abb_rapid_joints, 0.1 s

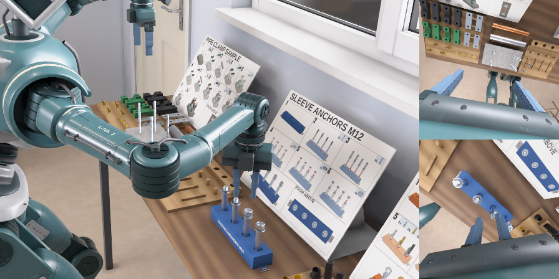R joints 75 66 -70 99 -95 97 155, 452 -365 904, -1 0 -100, 84 -55 -1, 28. L joints 116 55 -87 106 -69 108 -125, 402 253 1089, 0 0 -100, 0 -100 0, 110. Torso joints 335. Base. Camera -84 -1330 1547, 38 82 -42, 92 -40 4
T_ROB_R: MoveAbsJ [74.9,66.2,-70.5,99.3,-94.8,96.8,155.2], vmax, fine, tool0;
T_ROB_R: g_MoveTo 28.0;
T_ROB_L: MoveAbsJ [115.6,55.3,-87.0,106.2,-68.5,108.5,-125.2], vmax, fine, tool0;
T_ROB_L: g_MoveTo 110.0;
Set_torso [335.5];
Set_base [0.0,0.0,0.0];

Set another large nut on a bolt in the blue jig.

T_ROB_R: MoveAbsJ [76.2,62.9,-72.6,103.8,-94.7,96.8,137.7], vmax, fine, tool0;
T_ROB_L: MoveAbsJ [115.5,55.4,-87.0,106.3,-68.6,108.3,-125.1], vmax, fine, tool0;
Set_torso [336.5];
Set_base [-0.1,-0.2,0.0];
